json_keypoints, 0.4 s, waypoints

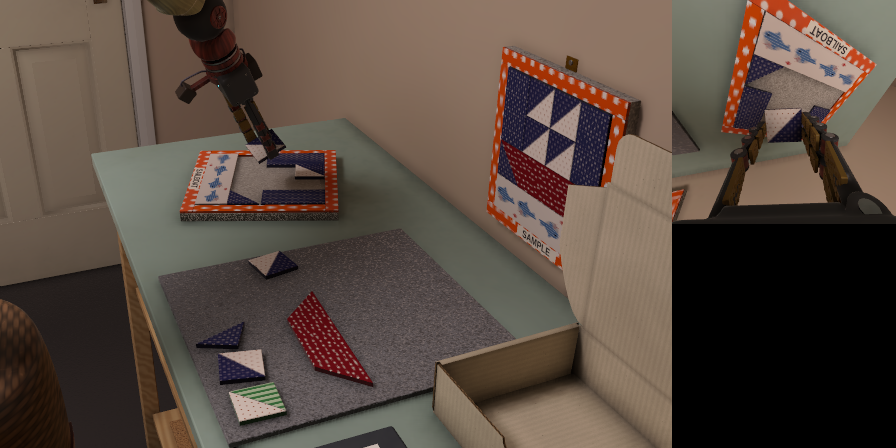R 585 384 123, 39 26 -89, -17 96 21, 56. Base. Camera 271 -937 653, 29 84 -46, 95 -32 0
{"arm": {"points": [538.5, 353.2, 229.2, 591.1, 347.7, 115.0, 578.4, 420.7, 130.8]}, "base": [0.0, 0.0, 0.000]}

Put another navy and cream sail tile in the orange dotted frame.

{"arm": {"points": [584.9, 403.1, 223.1, 607.8, 388.5, 100.6, 614.7, 459.6, 115.1]}}
